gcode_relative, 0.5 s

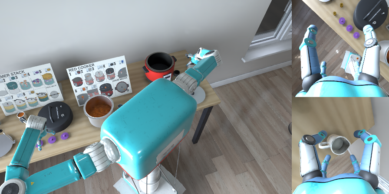R 302 -810 88, 45 -19 -87, -20 -97 11, 86, tips 0 -50 123, 50 0 123, 0 50 123, -50 0 123. L 424 406 326, 40 13 -91, 82 -49 29, 126, tips 0 73 123, 73 0 123, 0 -73 123, -73 0 123. Base. Camera -342 372 1356, 42 -42 -80, -71 -70 -1

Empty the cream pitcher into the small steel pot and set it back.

T1 G91 G1 X9.1 Y-4.4 Z-37.1 A0.0 B0.0 C0.0 S86.2
